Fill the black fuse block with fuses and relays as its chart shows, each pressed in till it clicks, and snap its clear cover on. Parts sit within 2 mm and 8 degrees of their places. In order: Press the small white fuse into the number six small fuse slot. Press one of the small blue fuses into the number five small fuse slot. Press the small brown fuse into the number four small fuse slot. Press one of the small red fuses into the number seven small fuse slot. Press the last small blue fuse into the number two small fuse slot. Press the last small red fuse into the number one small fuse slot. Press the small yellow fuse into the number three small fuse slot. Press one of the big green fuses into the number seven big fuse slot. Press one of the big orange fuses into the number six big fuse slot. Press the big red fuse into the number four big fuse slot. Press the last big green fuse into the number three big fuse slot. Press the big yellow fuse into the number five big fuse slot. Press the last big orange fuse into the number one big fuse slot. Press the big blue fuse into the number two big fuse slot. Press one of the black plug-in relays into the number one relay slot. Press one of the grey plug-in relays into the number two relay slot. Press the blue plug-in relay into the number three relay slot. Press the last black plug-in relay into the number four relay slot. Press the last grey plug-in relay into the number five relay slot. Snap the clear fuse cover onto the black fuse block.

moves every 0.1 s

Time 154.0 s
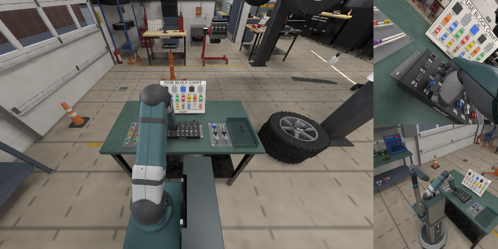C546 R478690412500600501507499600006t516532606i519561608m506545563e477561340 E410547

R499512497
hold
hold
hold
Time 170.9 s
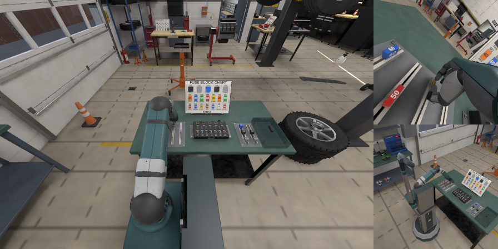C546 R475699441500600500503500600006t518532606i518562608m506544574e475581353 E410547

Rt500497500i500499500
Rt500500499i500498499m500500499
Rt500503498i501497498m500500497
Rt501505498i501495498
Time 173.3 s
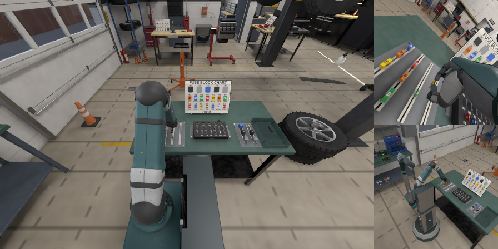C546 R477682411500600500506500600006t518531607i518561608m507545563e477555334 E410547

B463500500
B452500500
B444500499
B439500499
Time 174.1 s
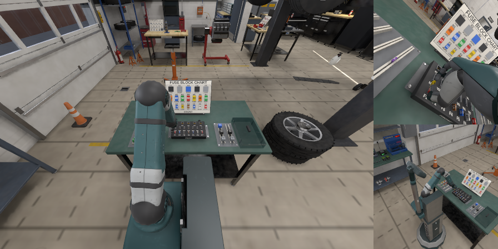C546 R476682411500600500506500600006t518531607i518561608m507545563e475555334 E410547

B452500500
B462500500
B474500500
B486500500
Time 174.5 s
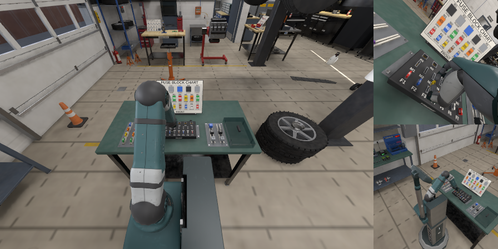C546 R476682411500600500506500600006t518531607i518561608m507545563e475555334 E410547

hold
hold
hold
hold
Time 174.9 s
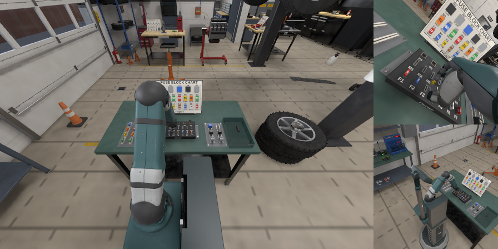C546 R477682411500600500506500600006t518531607i518561608m507545563e476555334 E410547

R501501500
R501507500
R501512501
R502513501
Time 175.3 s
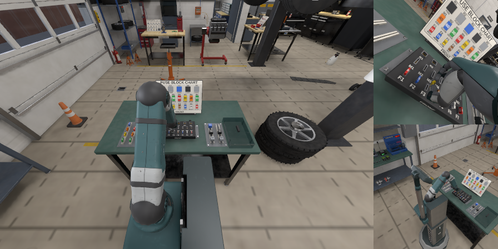C546 R477684411500600500506500600006t518531607i518561608m507545563e476557336 E410547

R501512500
R500508499
R500505500
R500502500
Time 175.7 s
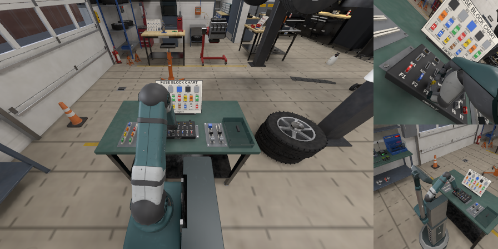C546 R477688411500600500506500600006t518531607i518561608m507545563e476559338 E410547

hold
hold
R500501500t499507497i501492496
R500502500t500508496i502491495
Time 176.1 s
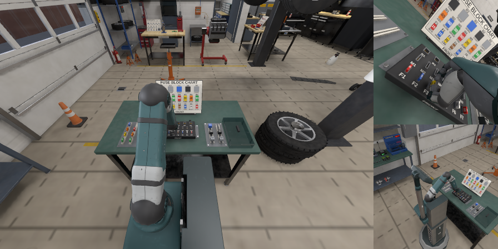C546 R477688411500600500506500600006t518531607i518561608m507545563e476559338 E410547

R500503500
hold
R499503500i501491496
R499504500
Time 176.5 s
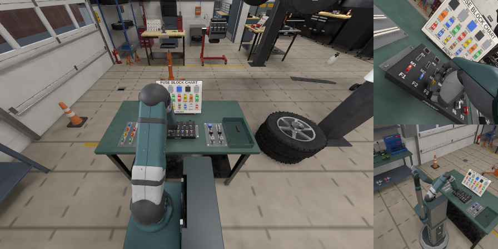C546 R477689411500600500506500600006t518532607i519561608m507545563e476560339 E410547

hold
hold
R501503499t501512494i502487493
R501504499t501514493i502485492
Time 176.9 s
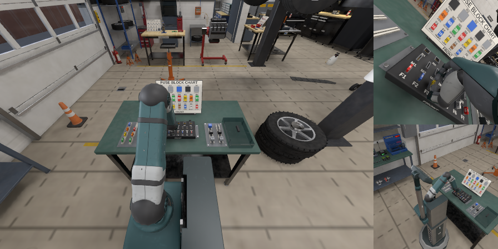C546 R477689411500600500506500600006t518532606i519561608m507545563e476560339 E410547

R501506499
R500508499
R500509499
R500511498
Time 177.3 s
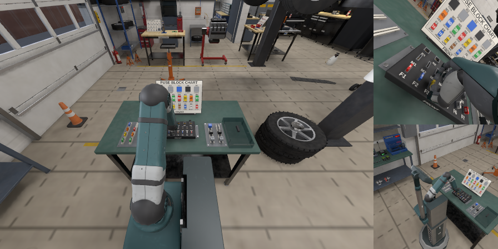C546 R477689412500600500506500600006t517532606i521561608m507545563e476560340 E410547

R501512498
R501512497
R500512497
hold
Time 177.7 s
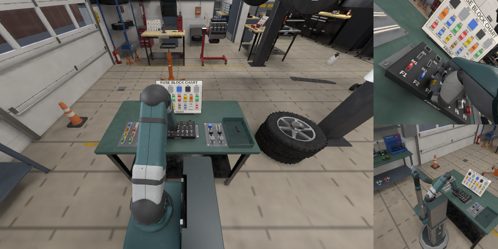C546 R477691411500600500506500600006t517532606i521561608m507545563e477561340 E410547

hold
hold
R500502499t501507497i500492496
R500500499t501500500i500499500
R500499499t500498500i500502500
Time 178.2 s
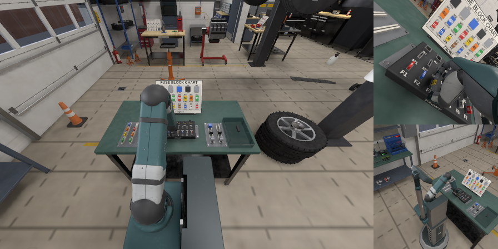C546 R477691411500600500506500600006t517532606i520562608m507545563e477561340 E410547

R500498499500500500500t499495501i500504500
R499492497t499489501i499510499m500499503
R497485493i498511499m500500506
R493486480500499500500t500495500i497506500m500500506
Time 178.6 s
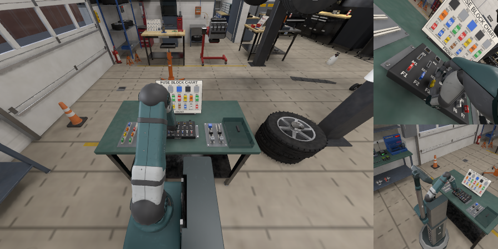C546 R477688409500600500506500600020t516523607i520571607m507544566e476558337 E410547

R490491469500498500500m500500506
R489495470500498500500m500499505
R491497477500498500500i499499500m500499504
R495499487
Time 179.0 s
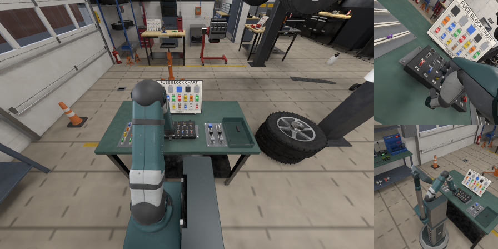C546 R473685398500600500503500600022t516521607i517573608m507543573e474553332 E410547

hold
hold
hold
B503500500
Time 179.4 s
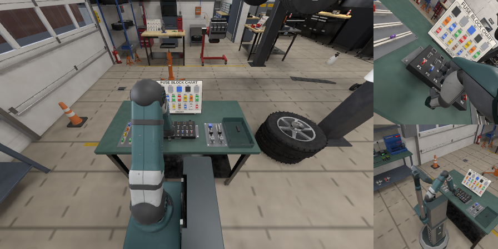C546 R472685396500600500503500600021t516521607i517572608m507543574e474552331 E410547

B510500500
B522500500
B534500500
B544500501
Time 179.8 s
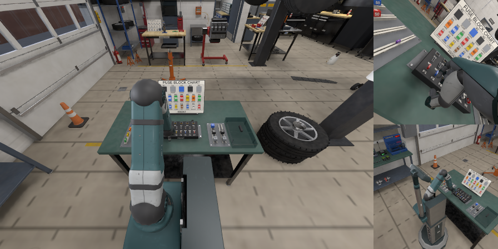C546 R472685396500600500503500600021t516521607i517572608m507543574e473552331 E410547

B552500501
R500500500 B559500501
B564500500
B566500501
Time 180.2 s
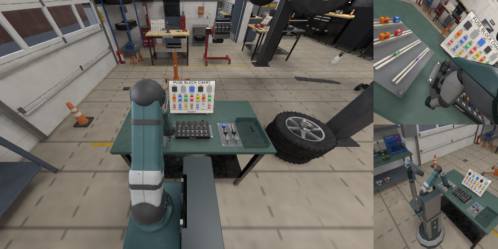C546 R472685397500600500503500600021t516521607i517572608m507543574e474552331 E410547

B567500501
B565500501
B562500500
B556500500
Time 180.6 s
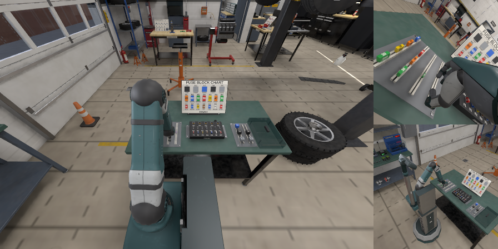C546 R472685397500600500503500600021t516521607i517572608m507543574e474552331 E410547

B548500501
B539500501
B528500500
B517500500
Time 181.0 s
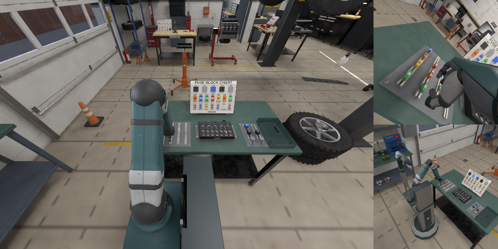C546 R473685397500600500503500600021t516521607i517572608m507543574e475552331 E410547

hold
hold
hold
hold
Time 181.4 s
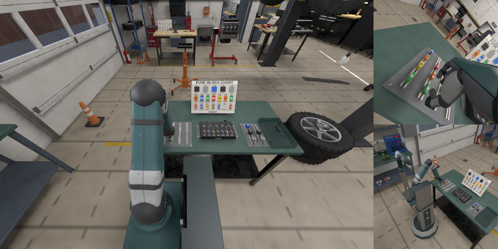C546 R472685397500600500503500600021t516521607i517572608m507543574e474552331 E410547

hold
hold
hold
R503507500
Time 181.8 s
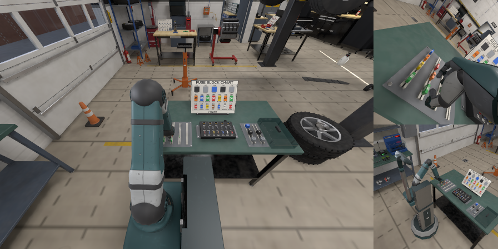C546 R472685397500600500503500600021t516521607i517572608m507543574e474552331 E410547

R505514501500501500500
R504519501
R502519500
R501516500
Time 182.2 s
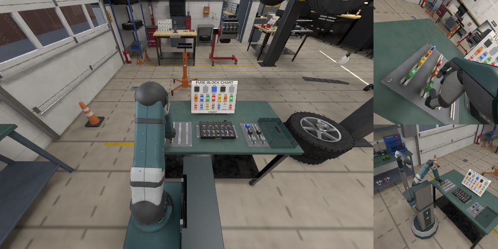C546 R474692397500600500504500600021t516521607i517572608m507543574e475557336 E410547

R501511500
hold
R500501500
hold
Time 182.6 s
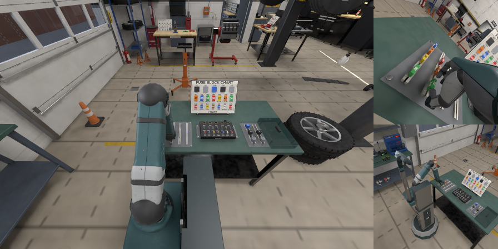C546 R474695397500600500504500600021t516521607i517572608m507543574e475560339 E410547

hold
Rt501505500i501495500
hold
Ri501495500
Ri500495500
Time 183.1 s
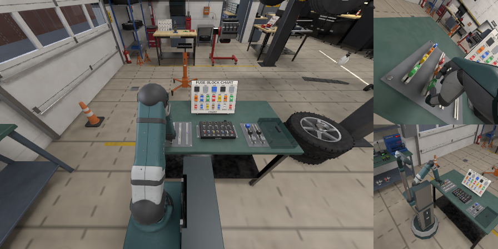C546 R474695397500600500504500600014t517526607i518567608m507543574e475560339 E410547

Rt500501499i500495500
Rt500498500i500499500
Rt500501499i500498499
Rt500504498i500497498m500500497
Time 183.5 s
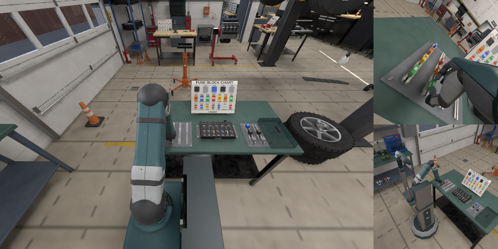C546 R474695397500600500504500600014t517525607i517565608m507543574e475560339 E410547

R500498500t500507498i501494498
R500486500i501493497m500500497
R500473502t500505498m500500497
R499466514m500500497
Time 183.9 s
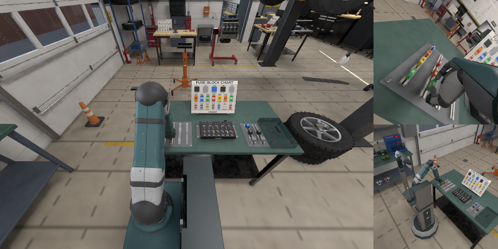C546 R474690397500600500504500600013t517526607i517566608m507543570e475555335 E410547

R498466528m500500497
R497472543500499500500
R497481550m500500497
R497487545500499500500
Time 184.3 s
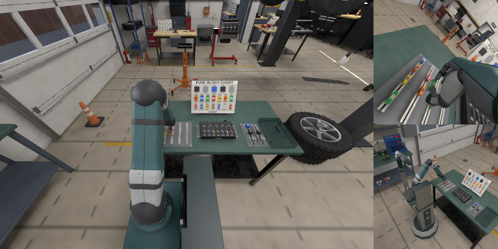C546 R473678413500600500503500600013t517526607i517566608m507543566e474554333 E410547

R497490535
R498494519m500501498
hold
hold
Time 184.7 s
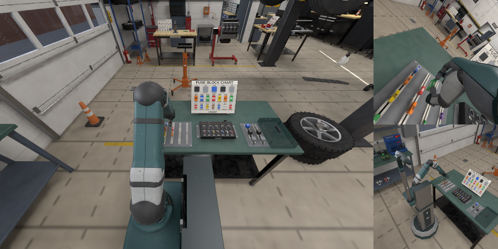C546 R472675423500600500502500600014t517526607i517566608m507544564e474556336 E410547

hold
B498500500
B492500500
B483500500
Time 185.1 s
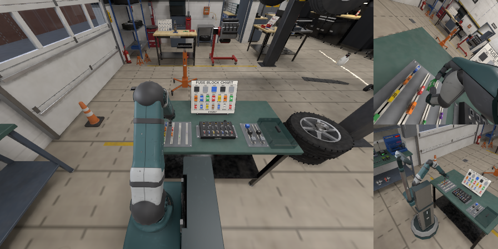C546 R472675423500600500502500600014t517526607i517566608m507544563e475556336 E410547

B474500500
B466500500
B458500500
B451500500
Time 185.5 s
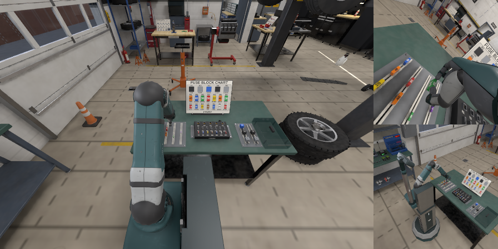C546 R472675423500600500502500600014t517526607i517566608m507544563e475556336 E410547

B445500500
B440500500
B436500499
B432500499
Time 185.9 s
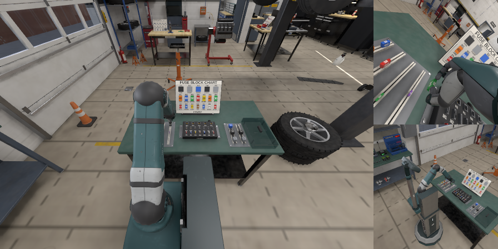C546 R472675423500600500502500600014t517526607i517566608m507544563e474556336 E410547

B429500500
B428500500
B429500500
B431500500
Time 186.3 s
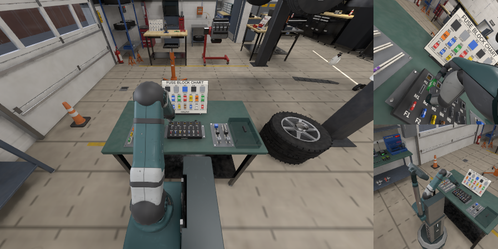C546 R472675423500600500502500600014t517526607i517566608m507544563e474556336 E410547

B433500500
B436500499
B441500499
R500500500 B447500500
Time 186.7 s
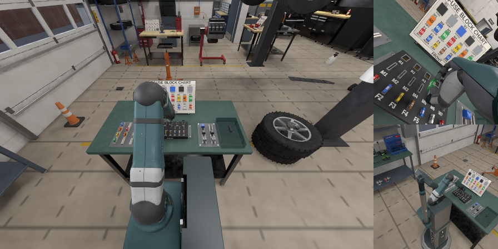C546 R472675423500600500502500600014t517526607i517566608m507544563e473556336 E410547

B453500500
B460500500
B468500500
B477500500
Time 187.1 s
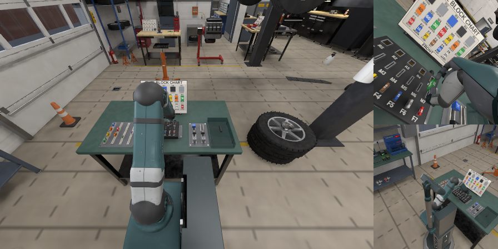C546 R472675423500600500502500600014t517526607i517566608m507544563e473556336 E410547

B486500500
B494500500
hold
hold
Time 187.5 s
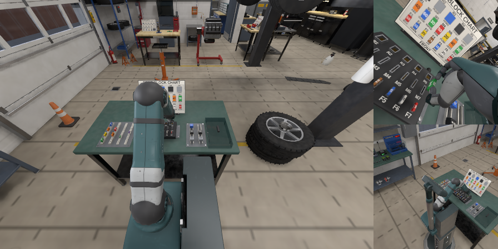C546 R472675423500600500502500600014t517526607i517566608m507544563e474556336 E410547

hold
hold
R502508500
R504516501500501500500
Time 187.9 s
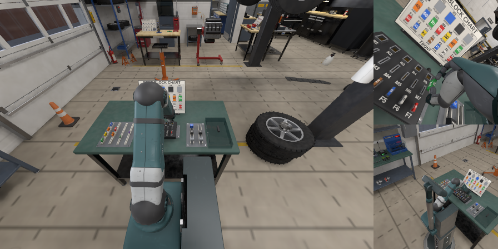C546 R472675423500600500502500600014t517526607i517566608m507544563e474557336 E410547

R504518501
R502514501
R500509500
R500507500
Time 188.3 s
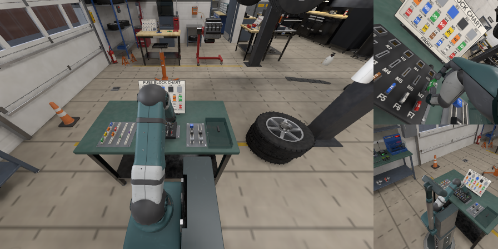C546 R473683423500600500503500600014t517526607i517566608m507544563e475561340 E410547

hold
R500501500
hold
hold
